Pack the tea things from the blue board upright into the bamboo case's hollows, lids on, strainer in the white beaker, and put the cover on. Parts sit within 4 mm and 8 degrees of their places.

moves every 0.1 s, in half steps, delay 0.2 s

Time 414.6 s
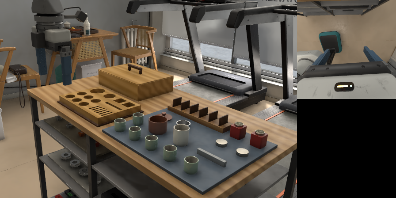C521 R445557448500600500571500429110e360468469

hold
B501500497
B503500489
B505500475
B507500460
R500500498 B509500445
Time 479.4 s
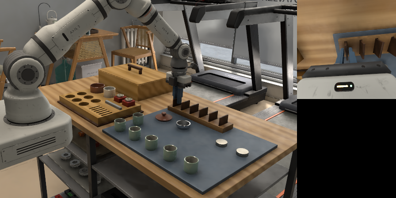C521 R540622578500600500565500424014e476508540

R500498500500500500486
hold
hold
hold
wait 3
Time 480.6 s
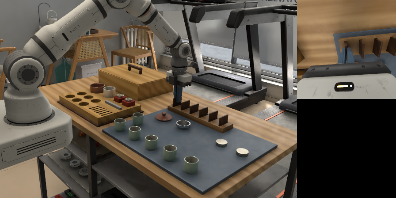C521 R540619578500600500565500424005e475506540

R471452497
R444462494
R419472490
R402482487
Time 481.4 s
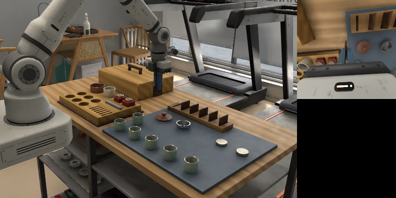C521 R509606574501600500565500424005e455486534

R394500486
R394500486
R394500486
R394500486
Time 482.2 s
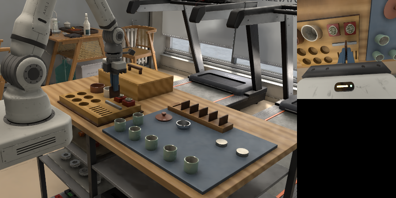C521 R466607569500600500565500424005e430473527

R432530492
R460534495
R483528497
R496516499
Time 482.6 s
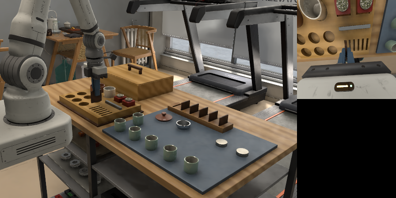C521 R451613567500600500566500425005e426473530

R500506500
R500502500
R500502500
hold
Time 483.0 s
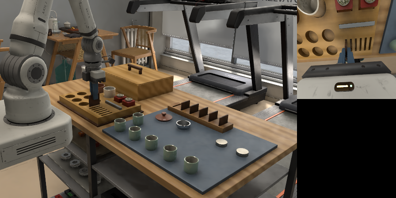C521 R450616567500600500566501425005e427474532

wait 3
R500502500
R500506500
R500508500
R500510498
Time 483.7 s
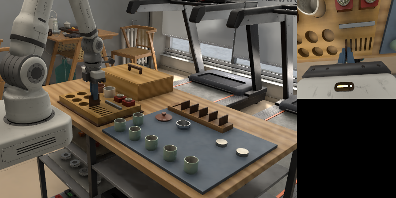C521 R450616567500600500566501425005e428474532

R500510498
R500510500
R500510500
R500510500
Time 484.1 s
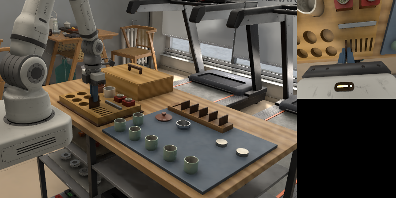C521 R450619567500600500566501425005e429475534

R500510500
R500510500
R500510500
R500508500
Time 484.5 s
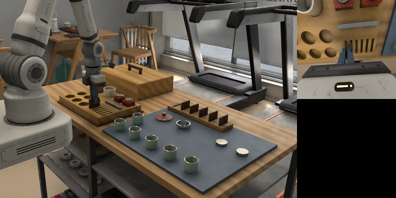C521 R450621567500600500566501425005e431477537

R500510500
R500510500
R500510500
R500508500
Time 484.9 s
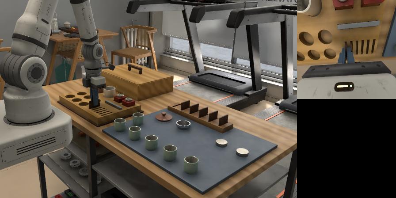C521 R450623567500600500566501425005e432478539

R500506500
R500504500
hold
hold
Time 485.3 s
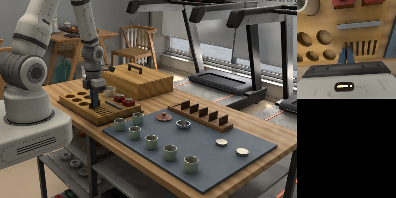C521 R450624567500600501566501425005e433479540

R500500500
hold
hold
hold
R500500500500500500510
R500500500500500500505
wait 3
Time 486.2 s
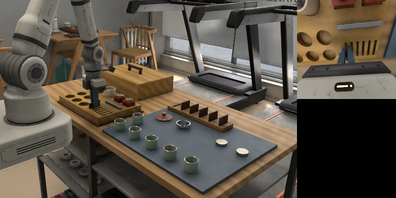C521 R450624567500600500566501425010e433479540

hold
hold
hold
hold
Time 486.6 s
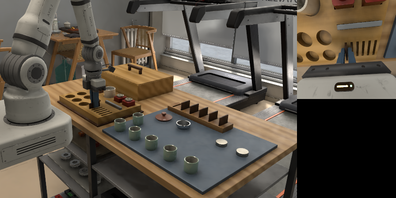C521 R450624567500600500566501425010e433479540

hold
hold
hold
hold
R500484500
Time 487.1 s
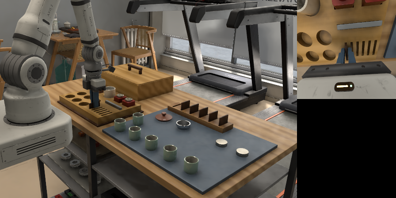C521 R450624567500600500566501425010e433479540

R500468500
R500454500
R504448499
R522454500
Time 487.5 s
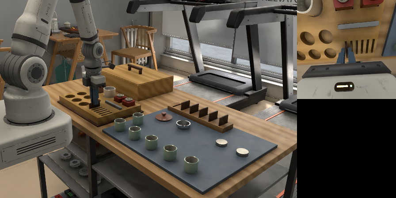C521 R450618567500600501566501425010e429475534

R545466500500500500512
R573478501
R592484504
R602490502
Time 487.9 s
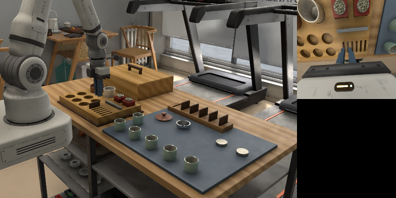C521 R459610567500600501566501425020e429473528

R604494502
R604496502
R602498502
R602500502
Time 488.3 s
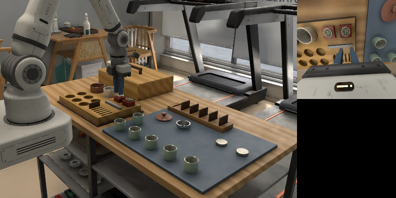C521 R484609567499600501566501425022e440477529

R604500502
R604500502
R602500502
R602500502
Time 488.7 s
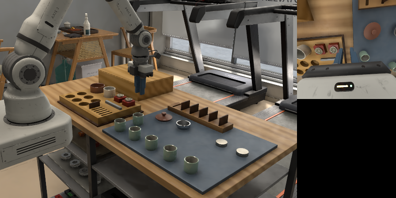C521 R507609568499600501566501425022e452483531

R602502502
R602504502
R602504504
R600508503
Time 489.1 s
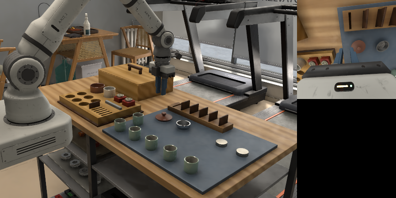C521 R526609568499600500566501425022e464492532

R592514502
R569520502
R545520500
R522514500
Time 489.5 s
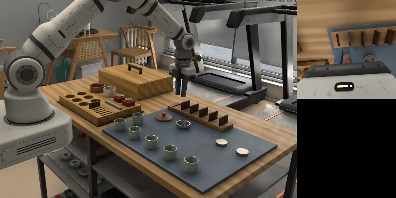C521 R547612569499600500566501425022e476503533

R506506501
hold
R498500500
hold
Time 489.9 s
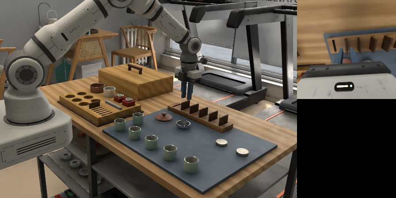C521 R548614569500600500566501425022e478506534

hold
R500508500
R500520500500500498492
R500532500
R500534500
